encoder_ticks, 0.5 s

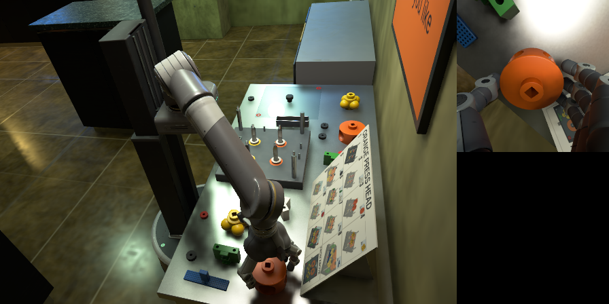R joints 70 58 20 65 -40 71 -111, 422 -597 48, 0 0 -100, 72 69 0, 94, tips 0 -62 176, 30 52 178, 0 56 178, -30 51 178. Torso joints 730. Base. Camera 503 -1075 863, -21 75 -63, 98 16 -14
2840,2708,2281,2792,1597,2852,781,94,0,-62,176,30,52,178,0,56,178,-30,51,178,730,0,0,2048

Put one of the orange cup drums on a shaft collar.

2841,2697,2281,2792,1597,2864,774,77,0,-43,175,30,40,177,0,40,177,-30,38,177,730,0,0,2048
